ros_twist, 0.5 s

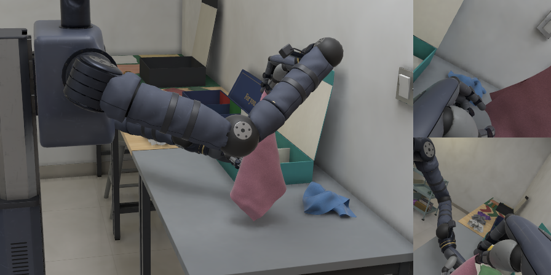R 528 -45 1167, -31 36 -88, -16 89 42, 0, tips 11 44 125, 19 50 125, 6 45 63, -10 43 56, -22 42 51. L 517 23 934, 28 -91 -31, -96 -29 0, 16, tips 15 -25 124, 15 -68 125, 7 -44 74, -10 -40 66, -22 -39 60. Base. Camera -38 -1567 1556, 25 92 -31, 97 -25 2

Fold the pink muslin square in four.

right_twist: {linear: {x: 0.000, y: 0.000, z: 0.000}, angular: {x: 0.00, y: 0.00, z: 0.00}}
right_gripper: {position: 0.001}
right_thumb: {thumb_x: 0.000, thumb_y: 0.000, thumb_z: 0.000}
right_index: {index_x: 0.000, index_y: 0.000, index_z: 0.000}
right_middle: {middle_x: 0.000, middle_y: 0.000, middle_z: 0.000}
right_ring: {ring_x: 0.000, ring_y: 0.000, ring_z: 0.000}
right_little: {little_x: 0.000, little_y: 0.000, little_z: 0.000}
left_twist: {linear: {x: -0.001, y: -0.002, z: -0.001}, angular: {x: 0.00, y: 0.00, z: 0.00}}
left_gripper: {position: 0.017}
left_thumb: {thumb_x: 0.000, thumb_y: 0.000, thumb_z: 0.000}
left_index: {index_x: 0.000, index_y: 0.000, index_z: 0.000}
left_middle: {middle_x: 0.000, middle_y: 0.000, middle_z: 0.000}
left_ring: {ring_x: 0.000, ring_y: 0.000, ring_z: 0.000}
left_little: {little_x: 0.000, little_y: 0.000, little_z: 0.000}
cmd_vel: {linear: {x: 0.000, y: 0.000}, angular: {z: 0.000}}
